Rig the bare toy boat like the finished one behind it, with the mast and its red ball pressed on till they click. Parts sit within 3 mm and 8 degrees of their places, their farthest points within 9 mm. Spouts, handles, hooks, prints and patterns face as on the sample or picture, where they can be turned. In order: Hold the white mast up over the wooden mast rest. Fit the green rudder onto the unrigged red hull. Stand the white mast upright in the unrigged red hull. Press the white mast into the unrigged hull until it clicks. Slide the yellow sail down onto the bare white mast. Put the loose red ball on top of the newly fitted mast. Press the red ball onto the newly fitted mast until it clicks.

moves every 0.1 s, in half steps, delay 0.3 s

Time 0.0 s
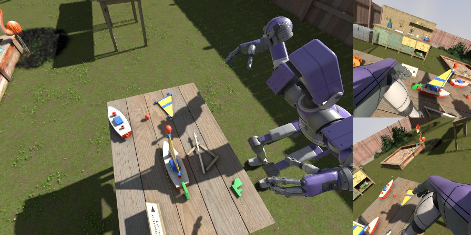C551 R577620426449556434430518569096t515488623i521606624m504606625r487607622e645621503 L587633301446561558577507564096t515512623i521394624m504394625r487393622e679660262

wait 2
Ri501500500r500489501
Ri502500500m501500500r500458494
Ri502500500m502500500r502437467
Rm502500500r503450448
Rr502478458
Rr501496479
Rr500499493
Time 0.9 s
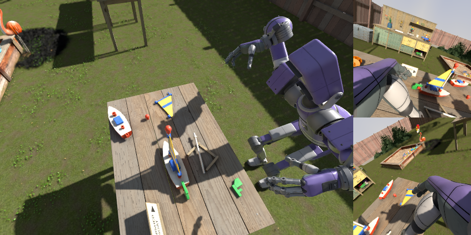C551 R577620426449556434430518569096t515488623i523605624m505606625r488562613e645621503 L587633301446561558577507564096t515512623i521394624m504394625r487393622e679660262

Rr500500495
Rr500501496 Lm500502500
Li498500500m500519499r500511501
Li496500500m500544485r500542494
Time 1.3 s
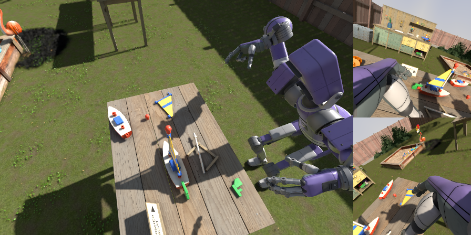C551 R577620426449556434430518569096t515488623i523606624m506606625r490539570e645621503 L587633301446561558577507564096t515512623i521394624m504394625r487393622e679660262

Li495500500m502555462r502563467
Lm502541456r503551448
Li498500500m502517469r503523456
hold
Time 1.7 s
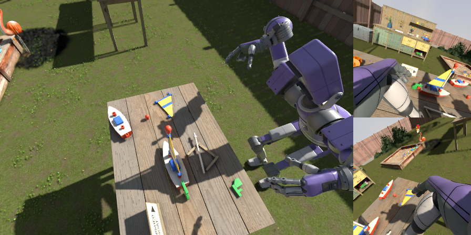C551 R577620426449556434430518569096t515488623i523606624m506606625r490540566e645621503 L587633301446561558577507564092t515512623i519394624m504417622r487410622e679660262

Lm500501494r500500492
Lm500500496r500499496
R500496500 L500494500
R502484501e509482501 L502484501e500486500
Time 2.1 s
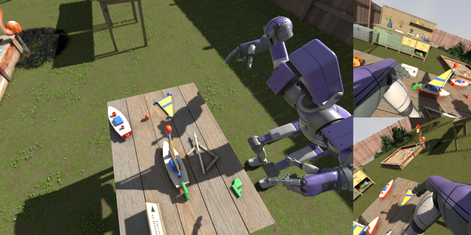C551 R577620426449556434430518569096t515488623i523606624m506606625r490540566e645621503 L587633301446561558577507564072t515512623i516395624m506456579r490460570e679660262

R504468500e516462500 L503468502e503472502
R506454501e519446500 L504452500499500502500e501460503
R502446501499500502500e520440498 L503444499e488460504
R500444500e518438497 L498446499e485460505
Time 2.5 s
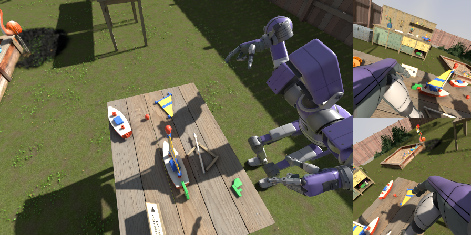C551 R577619426449556434430518569096t515488623i523606624m506606625r490540566e646620502 L587633301446561558577507564072t515512623i515395624m506456575r490460566e678660262

R500452500e515440498 L498452499e493458503
R500454500e513442498 L500454500e498456503
R500452500e514442497 L500452500e498456503
R498456499e511446497 L499456502e496460502
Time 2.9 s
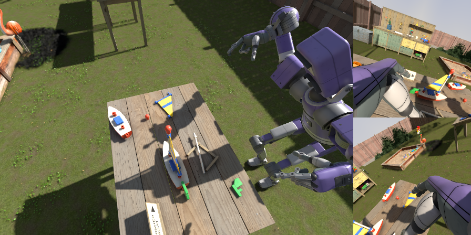C551 R577608426449555434430518569096t515488623i523606624m506606625r490540566e650608502 L588621301445560558577508564072t515512623i515395624m506456575r490460566e677651262

R498458499e511448497 L497458501e498462503
R499460502e508450498 L498460499e498464503
R499456502e511448497 L498458499e498462503
R498458499e509446496 L498456499e495462504
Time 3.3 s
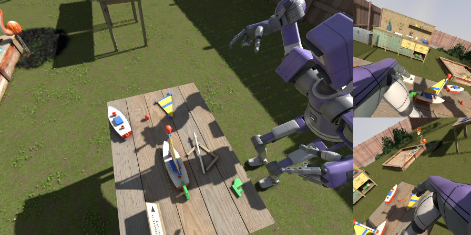C551 R577598426449555434430518569096t515488623i523606624m506606625r490540566e653596502 L588611301445560558577508564072t515512623i515394624m506456575r490460566e676642263

R498462499501500498500e509446496 L498460499e498462503
R498472499e505454499 L498472499e503468502
R497486501e503474499 L497488501501500498500
hold
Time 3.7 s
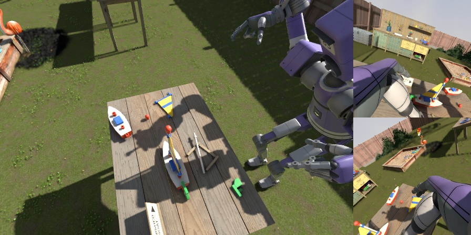C551 R577589426449555434430518569096t515488623i523606624m506606625r490540566e655585501 L587603301446560558577508564072t515512623i515394624m506456575r490460566e675634264

hold
hold
hold
hold
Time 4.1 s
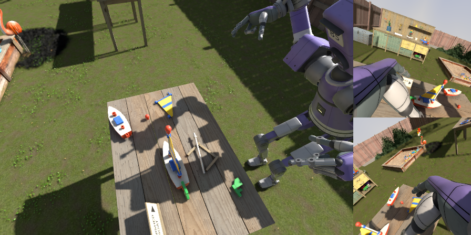C551 R577586426450556434430518569096t515488623i523606624m506606625r490540566e655579501 L587599301446561558577507564072t515512623i515394624m506456575r490460566e675630265

R498500499498500499500
R496502500492500498500
R492508498482500494500e500510507
R487512499470502491500e501518510
R482518499461502488500e498526515
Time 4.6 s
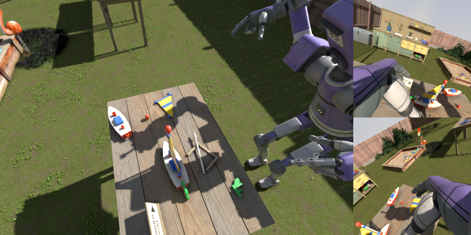C551 R577586426449556434430518569096t515488623i523606624m506606625r490540566e655579501 L587599301446561558577507564072t515512623i515394624m506456575r490460566e675630265

R479520497447502483500e493536519
R474524494436502478500e489542522
R471526494428504473500e487550522
R466526494419506468500e484558523
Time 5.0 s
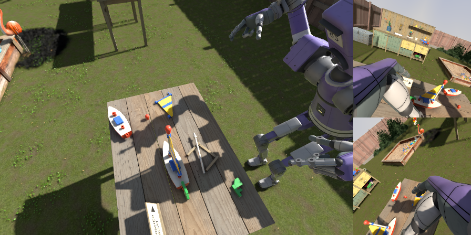C551 R574588425452545425432535565096t515488623i523606624m506606625r490540566e655583503 L587599301446561558577507564072t515512623i515394624m506456575r490460566e675630265

R462528494410508463500e480562521
R458528492405508460500e477566519 L500500500
R456530492401510455500e473568514
R450536494396510447500
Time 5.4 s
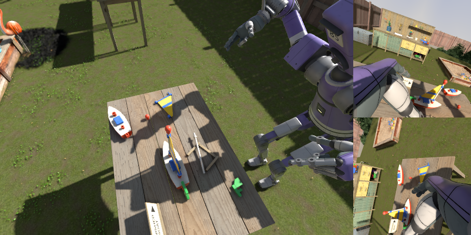C551 R568592423455511411444574538096t515488623i523606624m506606625r490540566e652593508 L587599301446561558577507564072t515512623i515394624m506456575r490460566e675630265

R448540494398510444500
R446548493399510442500e462568501
R445560491401512439500e456568495
R446568484405510436500e454568491
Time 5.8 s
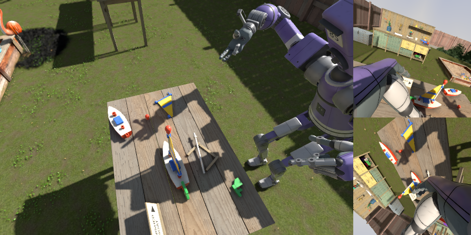C551 R559596422445466423473594478096t515488623i523606624m506606625r490540566e647607511 L587599301446561558577507564072t515512623i515394624m506456575r490460566e675630265

R450580482412510436500e453558486
R455586478419510437500e454554480
R464588474428510441500e458546480
R470594473434510442500e459542475
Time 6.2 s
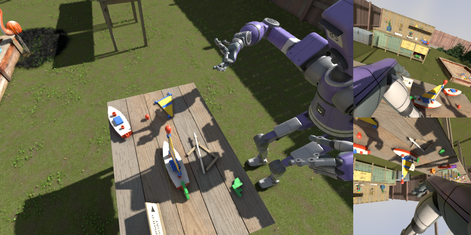C551 R547607421422452459504561421096t515488623i523606624m506606625r490540566e638621510 L587599301446561558577507564072t515512623i515394624m506456575r490460566e675630265

R477588472445510448500e462534475
R484584472453510453500e467530478
R492574474463508461500e471524478
R497564477470508468500e476520481
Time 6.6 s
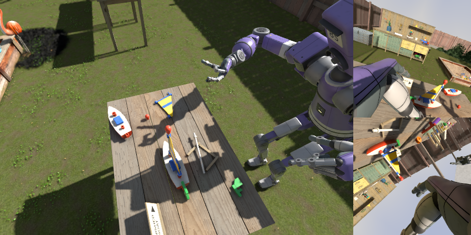C551 R538626418404475486512508401096t515488623i523606624m506606625r490540566e629631505 L587599301446561558577507564072t515512623i515394624m506456575r490460566e675630265

R497552482478506475500e478512482
R499538486483504481500e484508488
R500520493490502489500e492506493
R502510497496502495500e497502498
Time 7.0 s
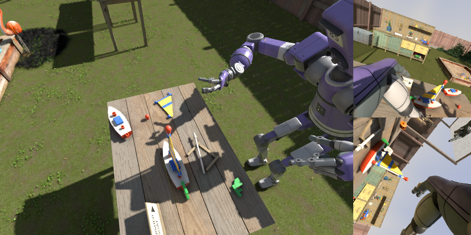C551 R535642413400501496504476403096t515488623i523606624m506606625r490540566e623637501 L587599301446561558577507564072t515512623i515394624m506456575r490460566e675630265

R500502500
hold
hold
R499504490499502497500t500504501i500493501m500496500
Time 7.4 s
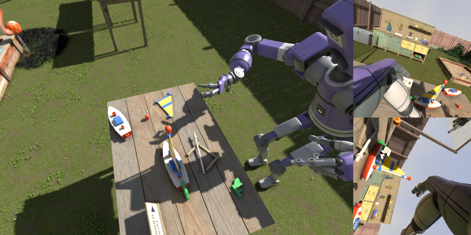C551 R535648411401510498499468405096t515488623i523606624m506606625r490540566e620638499 L587599301446561558577507564072t515512623i515394624m506456575r490460566e675630265

R501512475494506494500t500510501i500487501m500490500
R501526447488512488500t500511501i501486501m500488500
R500538426484518484500t500513500i501489500m500488500
R499540411480520479500t500512500i500489500m500488500
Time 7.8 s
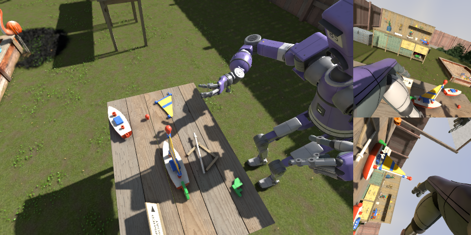C551 R535649410401511498498468405096t515489623i523604625m506605625r490540566e620638499 L587599301446561558577507564072t515512623i515394624m506456575r490460566e675630265

R499540411477522477500t500512500i500489500m500488500
R501534417477522477500t500513500i500489500m500488500e451550403
R502532419477522477500t500512500i500488500m500488500e460546399
R501528424475520476500t500510500i500488500m500488500e468542402
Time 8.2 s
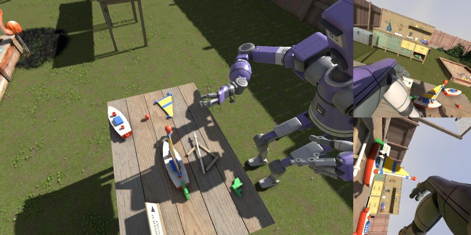C551 R535656397403522508484459410069t515504624i524587626m506590625r490540566e609648486 L587599301446561558577507564072t515512623i515394624m506456575r490460566e675630265

R501528428475520476500t500509500i500494500m500488500e477540405
R500524434475520476500t500509500i500494500m500495500e484532409
R498522436475518476500t500503500m500495500e490526412
R498522441475518476500t500503500e494522417
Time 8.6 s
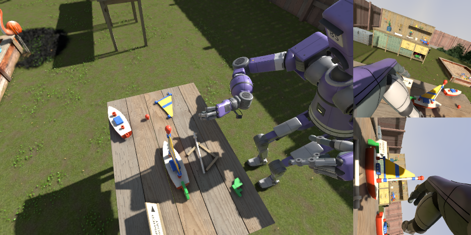C551 R535663380410540517463449423039t515519624i524572626m506574625r490540566e601658466 L587599301446561558577507564072t515512623i515394624m506456575r490460566e675630265

R496522444475518476500t500503499i500497499m500497499
R497520447475516476500t501510498i499495499m500495498r500500498
R496520449476516474500t500501500i500499500m500499500r500499500
R495520453476516474500i500502501m500501501r500500501
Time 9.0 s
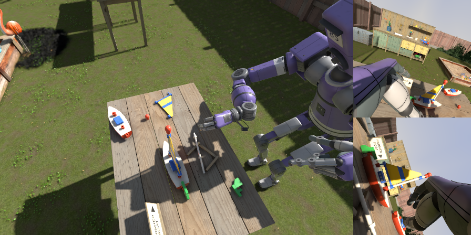C551 R535668369419556519446445436027t515525624i524566626m506567626r490540566e598664448 L587599301446561558577507564072t515512623i515394624m506456575r490460566e675630265

R496522456474516473500i500503500r500500501
R495524457474516473500i500502500
R494526464474514473500
R491528472476514474500e506498462
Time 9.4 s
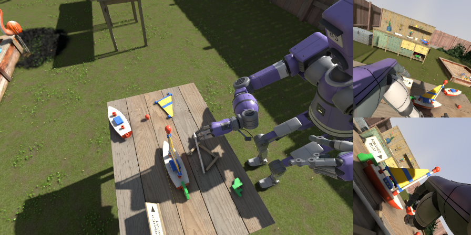C551 R535673358433572517430446454018t516530624i523563625m506564625r490540565e599666433 L587599301446561558577507564072t515512623i515394624m506456575r490460566e675630265

R491528480479512476500
R491524488484508484500
R496520495490504489500
R497512501
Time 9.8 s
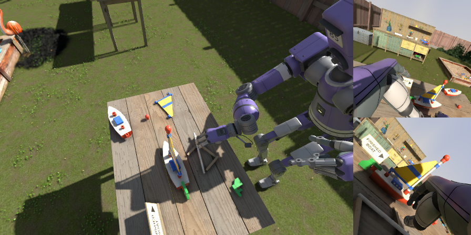C551 R534680349452588508414456473023t515528624i523566625m506565625r490540566e601667422 L587599301446561558577507564072t515512623i515394624m506456575r490460566e675630265

hold
hold
hold
R500504500
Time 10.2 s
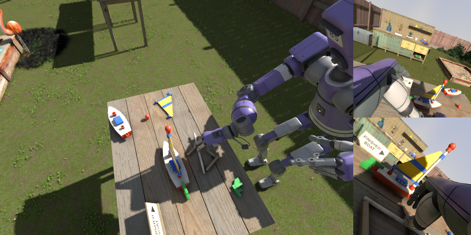C551 R533684347461592502410462480023t515528624i523566625m506565625r490540566e602667420 L587599301446561558577507564072t515512623i515394624m506456575r490460566e675630265

R499512502
R496524502500502500500
R495532501
R495536501
R495534501
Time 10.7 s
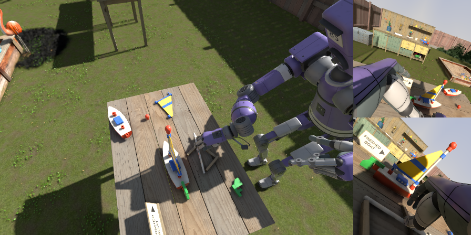C551 R533685347461592503410462480023t515528624i523566625m506565625r490540566e602668420 L587599301446561558577507564072t515512623i515394624m506456575r490460566e675630265

R495526501
R497516498
R498510499
hold
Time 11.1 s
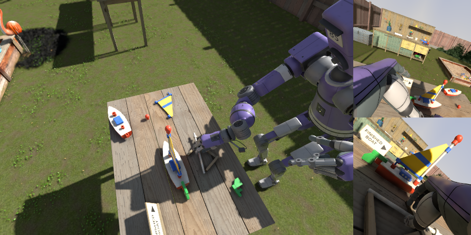C551 R532692348461592503410462481023t515528624i523566625m506565625r490540566e603670420 L587599301446561558577507564072t515512623i515394624m506456575r490460566e675630265

hold
Rt500502500i500497500m500497500
Rt500504500i500495500m500495500
Rt500504500i500495500m500495500
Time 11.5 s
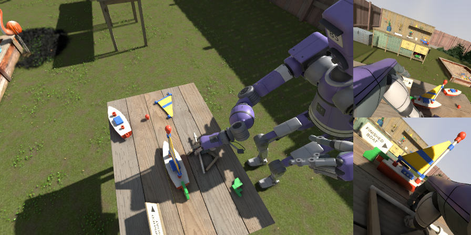C551 R532694348461592503410462481022t515528624i523566625m506565625r490540566e604670420 L587599301446561558577507564072t515512623i515394624m506456575r490460566e675630265

Rt500504500i500495500m500495500
Rt500503500i500495500m500495500
Rt500503500i500495500m500495500
Rt500503501i500494500m500494500
Rt500502500i500494499m500499499
